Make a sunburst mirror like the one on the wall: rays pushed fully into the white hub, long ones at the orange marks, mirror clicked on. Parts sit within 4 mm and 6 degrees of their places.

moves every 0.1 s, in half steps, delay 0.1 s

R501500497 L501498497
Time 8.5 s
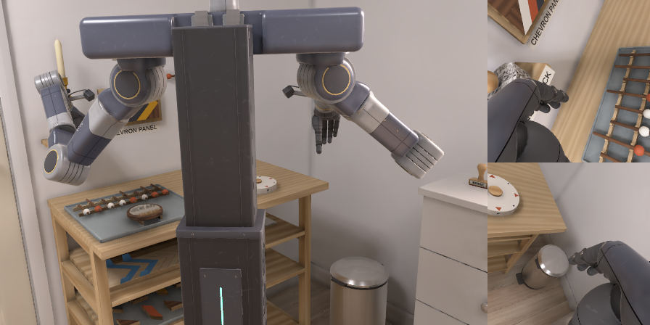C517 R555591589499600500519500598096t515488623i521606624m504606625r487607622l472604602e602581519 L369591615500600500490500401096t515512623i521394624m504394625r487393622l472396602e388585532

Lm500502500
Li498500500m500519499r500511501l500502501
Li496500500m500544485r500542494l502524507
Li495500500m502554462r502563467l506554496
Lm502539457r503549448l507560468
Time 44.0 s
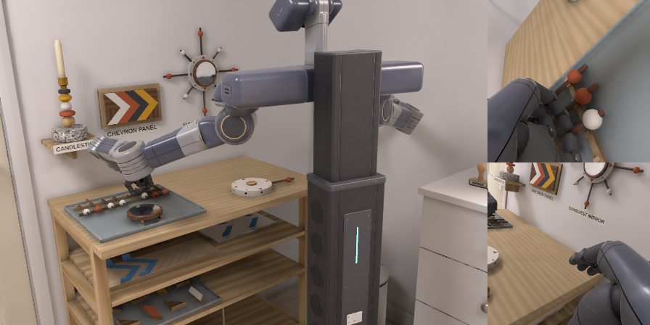C517 R587605718448580472416458536096t515488623i521606624m504606625r487607622l472604602e639585650 L405644645497599515420507440000t518463606i519446608m507456568r490460560l479460554e424590560

L501476497
Lm500500497l500499498
Lm500499498r499499499
hold
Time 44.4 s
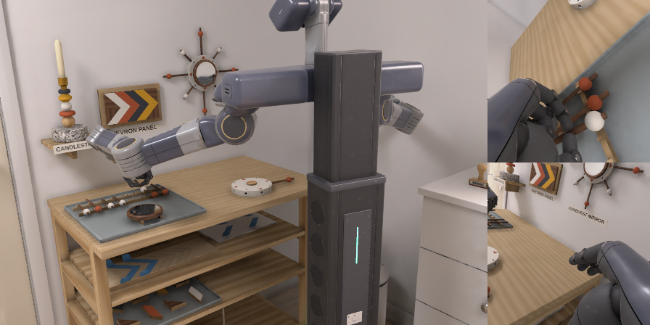C517 R587605718448580472416458536096t515488623i521606624m504606625r487607622l472604602e639585650 L405638644497599515420507441000t518463606i520446608m507456564r490459557l479459552e423588559

L502498499
Lt501494497i500506496r500498499l500499500
hold
hold
L502498499
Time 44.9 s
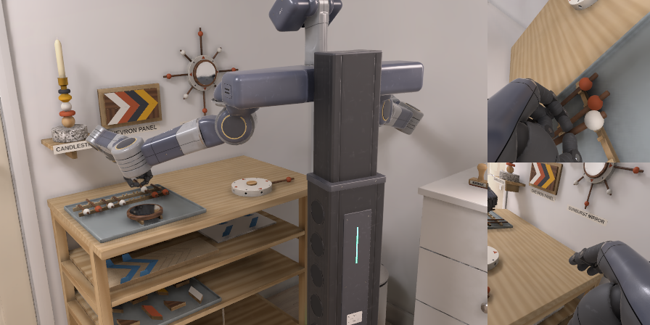C517 R587605718448580472416458536096t515488623i521606624m504606625r487607622l472604602e639585650 L405638645497599515420507440000t518463606i519446608m507455563r490457556l478458551e423588559

hold
hold
hold
L512492500500498500500
L529484500500496500500
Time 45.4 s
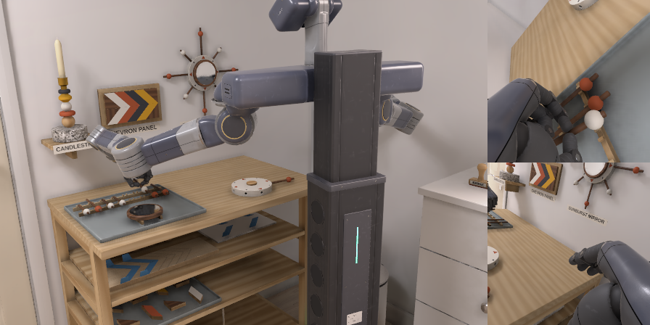C517 R587605718448580472416458536096t515488623i521606624m504606625r487607622l472604602e639585650 L406638645497599515420507440000t518463606i519446608m507455563r490457556l478458551e423588559

L560478501497492499500e499498472
L590476503494488499500e500498467
L611484506495486496500e502504470
L619494506495486496500e503506479
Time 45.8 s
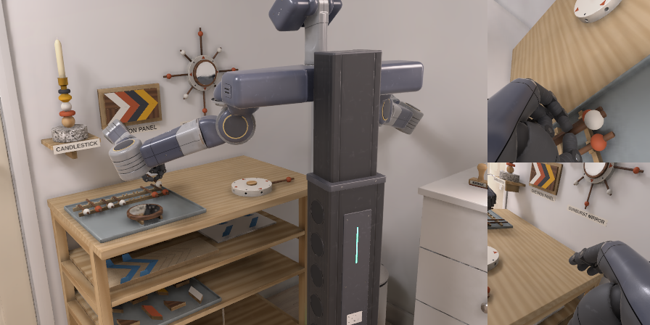C517 R587605718448580472416458536096t515488623i521606624m504606625r487607622l472604602e639585650 L421633646497599512425505435000t518463606i519446608m507455563r490457556l478458551e423588553

L621498507494486494500e502504489
L621498507494484494500e502504499
L621500507494484494500e498498508
L621500507494484494500e495490522
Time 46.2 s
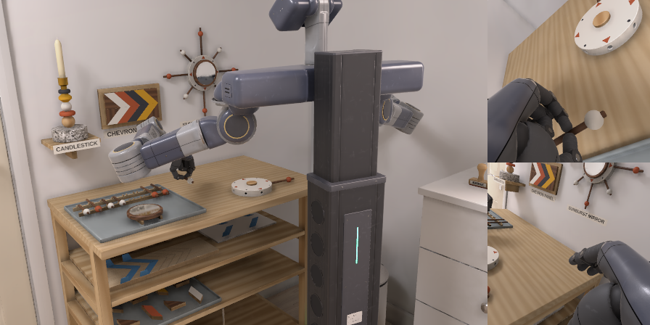C517 R587605718448580472416458536096t515488623i521606624m504606625r487607622l472604602e639585650 L447633647499600507433505426000t518463606i519446608m507455563r490457556l478458551e423589550

L621498507495484496500
L621498507495484496500
L620500505496484493500
L619500506496484493500e505498570
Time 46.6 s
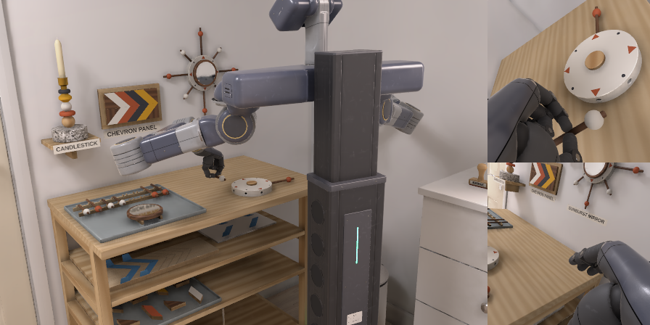C517 R587605718448580472416458536096t515488623i521606624m504606625r487607622l472604602e639585650 L474633649501600503442503419000t518463606i519446608m507455563r490457556l478458551e423587557

L620498508496482493500e513500585
L621498507494482494500e521510594
L620500505496484493500t500495498e537522600
L619498506496484493500e547526601
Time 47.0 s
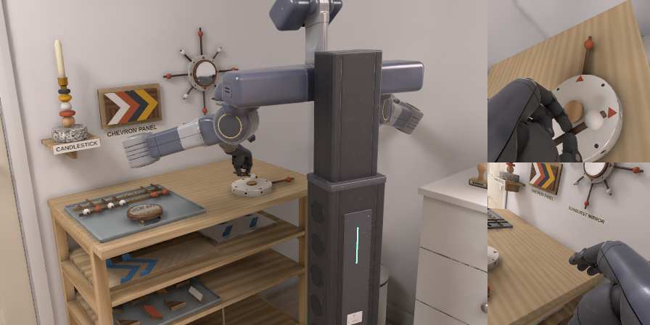C517 R587605718448580472416458536096t515488623i521606624m504606625r487607622l472604602e639585650 L501634651505600499452502412000t518463606i519446608m507455563r490457556l478458551e425587574

L619500506496482493500e558524603
L616506505496482493500
L606524505496486493500
L586544504498488494500
